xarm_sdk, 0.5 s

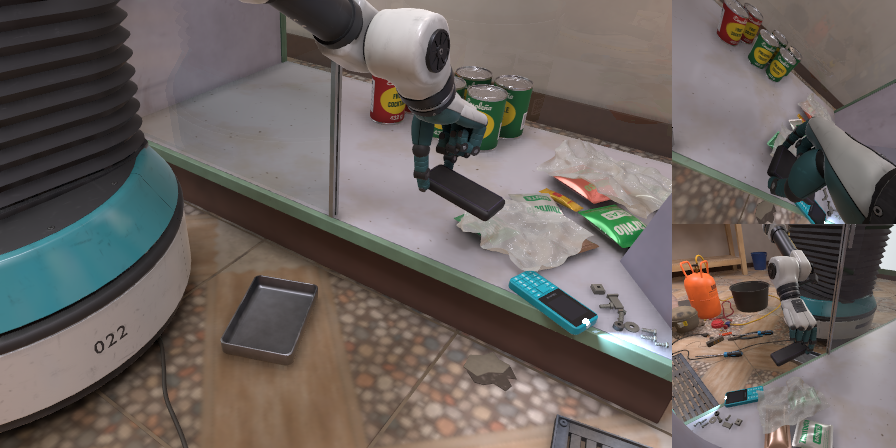R 388 -518 255, 0 -6 -100, 100 -7 0, 30, tips 15 16 124, 15 77 125, 6 45 62, -11 43 55, -22 42 51. Camera -245 -794 630, 68 47 -57, 58 -81 2
arm.set_servo_cartesian([388.0, -518.3, 255.2, -180.0, 3.5, 85.7])
arm.set_gripper_position(269)
arm.move_thumb(14.9, 15.5, 124.3)
arm.move_index(14.6, 76.9, 125.4)
arm.move_middle(6.4, 45.0, 62.3)
arm.move_ring(-10.5, 43.3, 55.5)
arm.move_little(-22.1, 41.9, 51.0)

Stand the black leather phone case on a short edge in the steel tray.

arm.set_servo_cartesian([382.3, -511.6, 256.5, -180.1, 3.4, 85.7])
arm.set_gripper_position(135)
arm.move_thumb(14.9, 29.5, 121.8)
arm.move_index(16.6, 62.4, 122.9)
arm.move_middle(6.4, 45.0, 62.2)
arm.move_ring(-10.3, 42.8, 55.6)
arm.move_little(-21.5, 41.1, 51.2)
